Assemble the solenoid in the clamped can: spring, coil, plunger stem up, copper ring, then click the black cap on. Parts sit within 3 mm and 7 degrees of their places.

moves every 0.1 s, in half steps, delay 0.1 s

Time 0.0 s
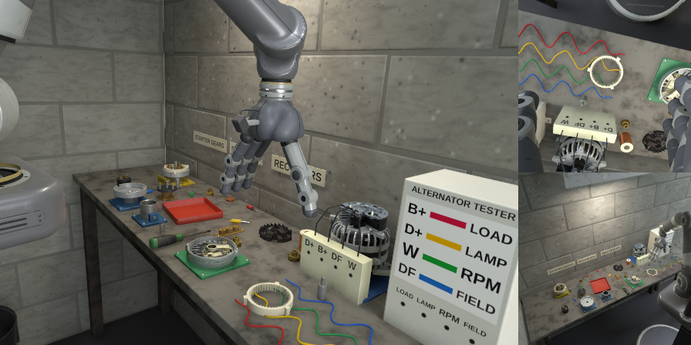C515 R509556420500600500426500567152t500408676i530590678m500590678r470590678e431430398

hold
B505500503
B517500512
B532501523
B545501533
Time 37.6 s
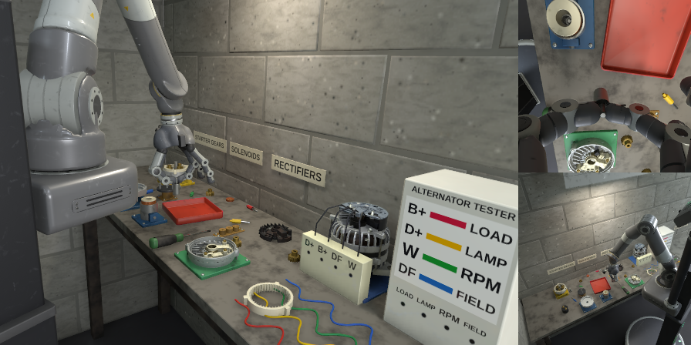C515 R442583519507600505582491556002t500484657i530596675m500510660r470596675e412435463

R415504540500522500500e440518517
R429514533501510502500e457520520
R457524520e475520523
R480528509e491516522
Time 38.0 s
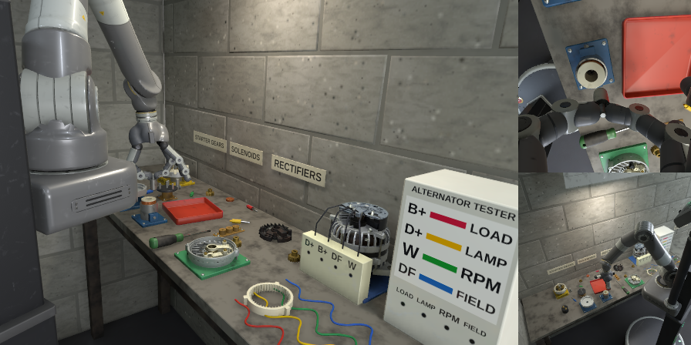C515 R423585528508600503591491540002t500484657i530596675m500510660r470596675e399439467

R495520503e501510515
Re503504505
hold
hold
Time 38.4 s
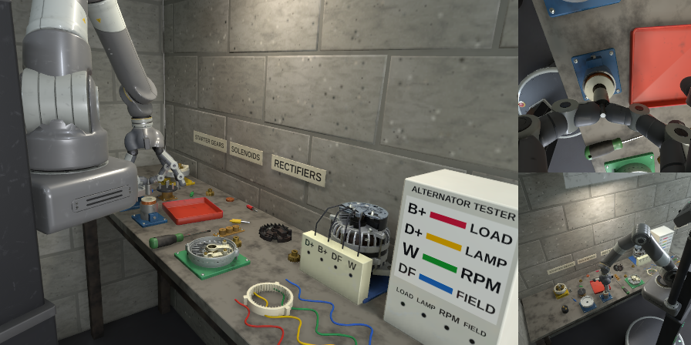C515 R420589529508600504591492541002t500484657i530596675m500510660r470596675e398441470

R500510500
R500518500
R500520500
R500518500
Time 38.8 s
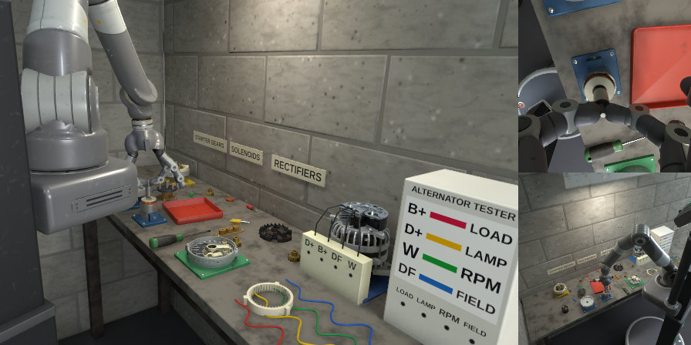C515 R420591529508600504591492541002t500484657i530596675m500510660r470596675e398442471

R500518500
R500516500500502500500
R500516500
R500518500
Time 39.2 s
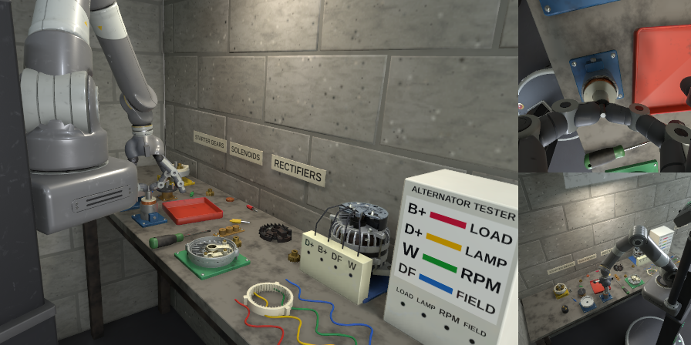C515 R420595530508600504591492540002t500484657i530596675m500510660r470596675e397444474

R502518499
R500514500
R500508500
hold
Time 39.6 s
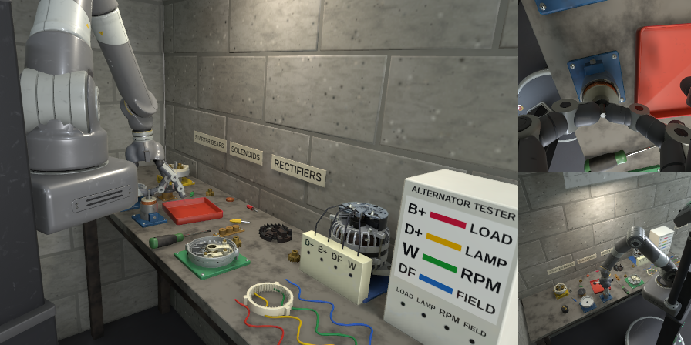C515 R420599529508600503591492540002t500484657i530596675m500510660r470596675e398446477

hold
hold
Rt500503499m500495498
R500500500499502498500t500500501m500499500
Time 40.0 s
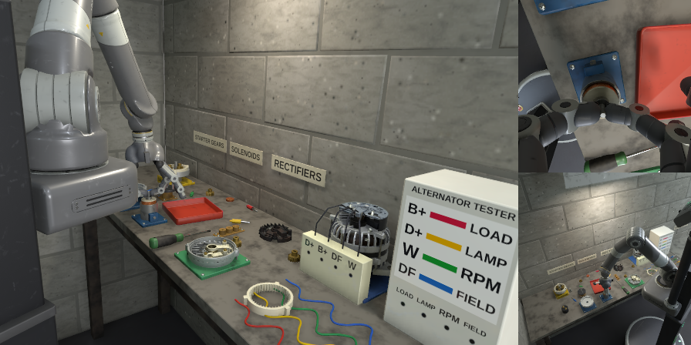C515 R420599530508600504591492540002t500484657i530596675m500510660r470596675e398446477

Rt500498500m500501500
R500500500500502500500t500497499m500503499
Rt500496499m500504499
R500496500500502500500t500492500i500508496m500510499r500508496
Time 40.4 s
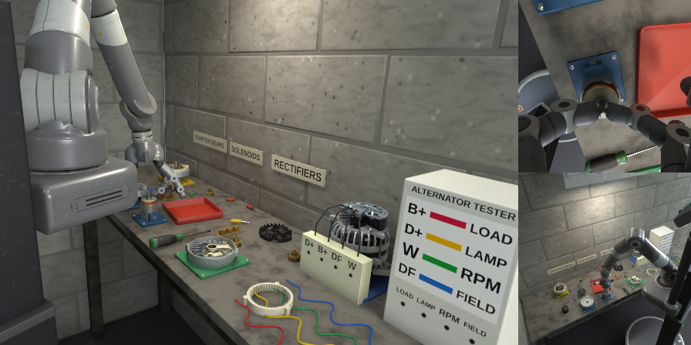C515 R420599529508600503592491538007t500481657i530596675m500512660r470596675e397447477

R499484498t500486500i500518490m500516500r500518490
R500470500t500489501i500518490r500518490
R507456506500502500500t500494501i500519488r500519488
R518450516503504501500i500513491r500513491
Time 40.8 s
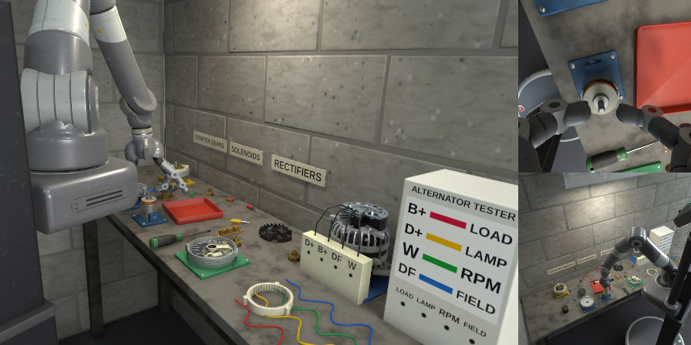C515 R420596529508600503592491538031t500471657i530610668m500525660r470610668e397445475

R534466530505514502500i500509493r500509493
R553486546510526502500
R565502558515540504500i500502498r500502498
R571506566520548504500
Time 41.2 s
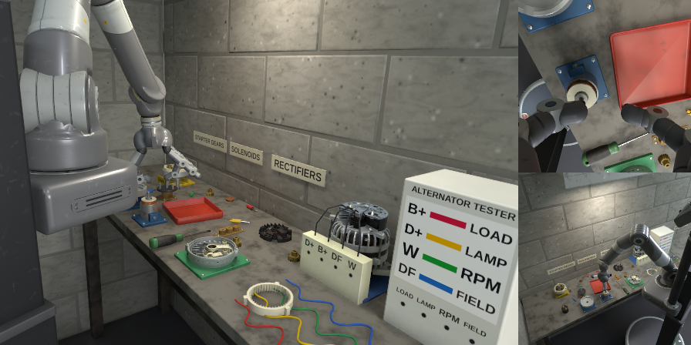C515 R427588536508599507596491527036t500469658i530623658m500528660r470623658e400443473

R574506567523552502500
R574506567523554498500i500503497r500503497
R574506567522556496500
R572506568523554493500
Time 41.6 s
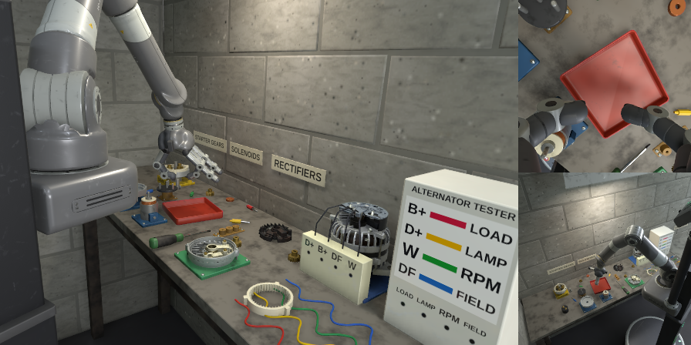C515 R445590553512597519598491482036t500469658i530622659m500528660r470622659e403450483

R572506568523554492500
R570506569522554490500
R571508571520554486500
R571508571519552484500
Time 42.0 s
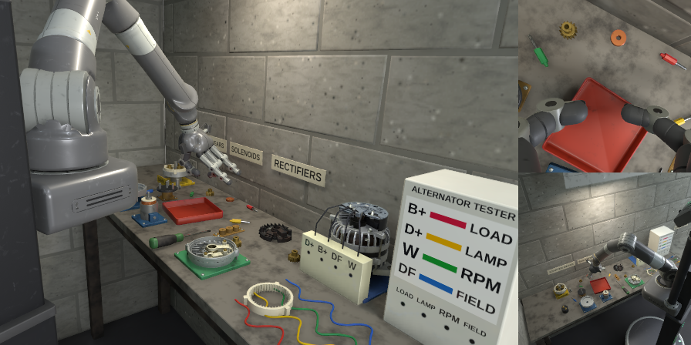C515 R460591566525593526584492447036t500469658i530622659m500528660r470622659e398459490

R564510565517548483500
R556514558515544484500
R542528547511538486500
R532542536507530488500
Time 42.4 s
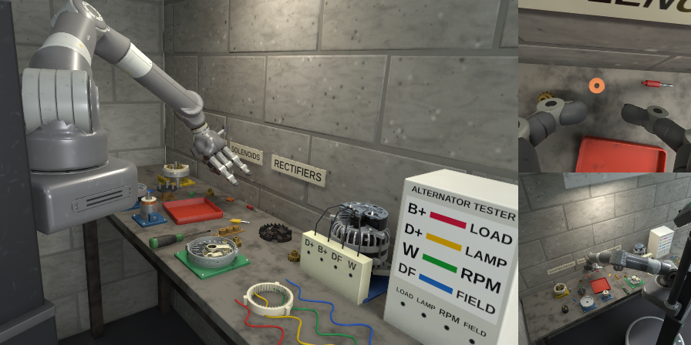C515 R474593580544587523558492419036t500469658i530622659m500528660r470622659e387483501

R521556521506518490500
R511562510504510494500
R504552505
R501536502
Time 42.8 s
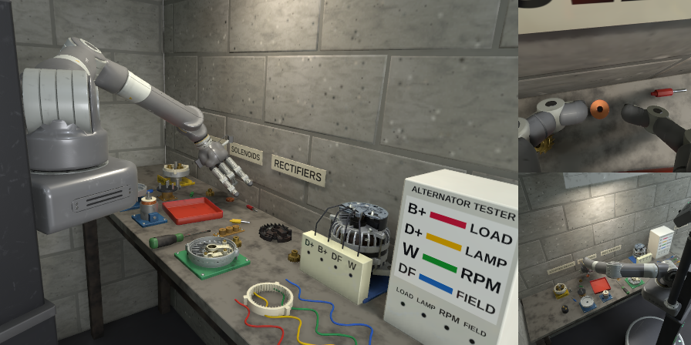C515 R480606585553583518543492410036t500469658i530622659m500528660r470622659e384506507

R500516500502498499500
R499504498
hold
hold
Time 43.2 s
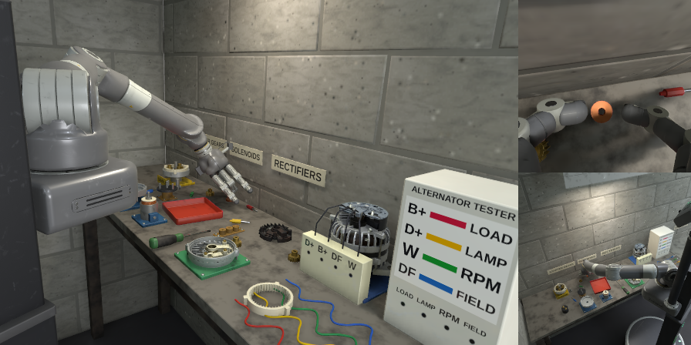C515 R480609585553582519543493410036t500469658i530622659m500528660r470622659e384507507

R499510498
R498522496
R499528498
R500528500
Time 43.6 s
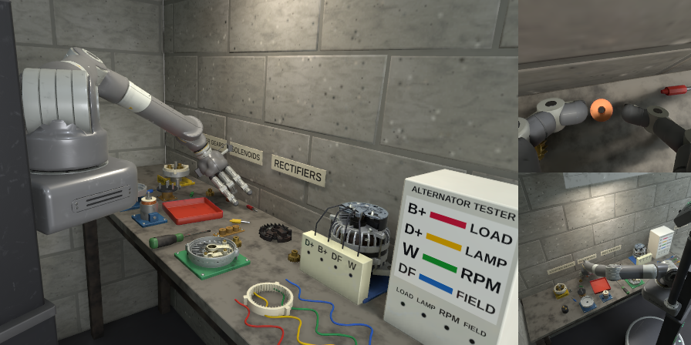C515 R479612585553583519543493410036t500469658i530622659m500528660r470622659e384509508

R502526499
R502518499
R500508500
Rr500502498
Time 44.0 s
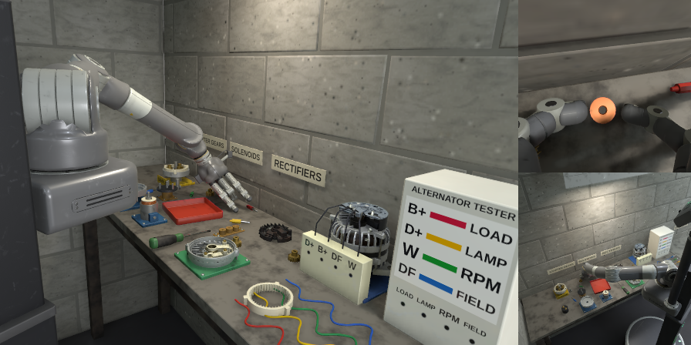C515 R480617585553582519543493410036t500469658i530622659m500528660r470622659e385512508

Rr500502498
Rr500503498
Rt500505499i500502498m500496500
R499502498m500495500r500502498
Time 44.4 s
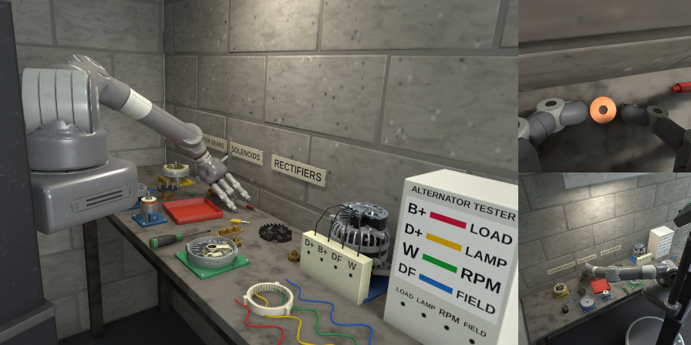C515 R479617585553583519543492410035t500470658i530622659m500528660r470624658e385512508

R499502498t500505500
Ri500503497m500495500
Rt500502500m500495500
Rt500503500
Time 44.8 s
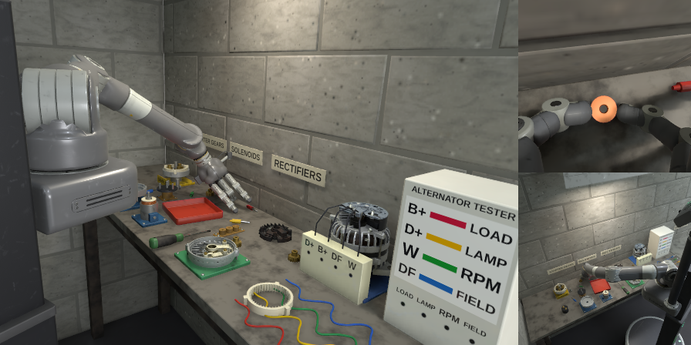C515 R479618585553583519543493410024t500474658i530621660m500522660r470625656e385512508

Rt500500499m500501500
Ri500503497m500497499r500498502
Rt500502498i500500499m500494497r500494505
Rt500504498i500495504m500491496r500493506
Ri500493505m500492497r500493506
R500502500t500505498i500494504r500492506
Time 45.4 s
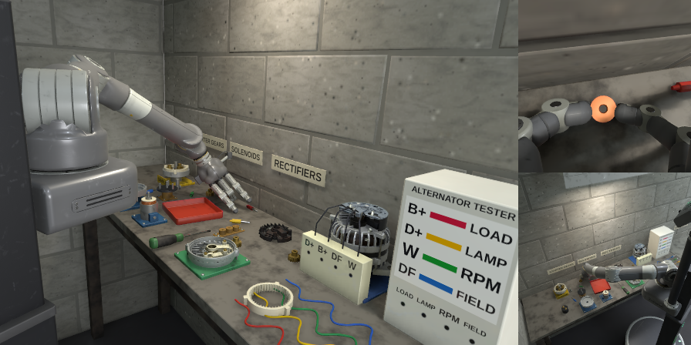C515 R479617585553583519543492410023t500474658i530617664m500521660r470622659e385512508

Ri500496503
R500500500r500492506
R499490503i500501499r500492506
R499476503
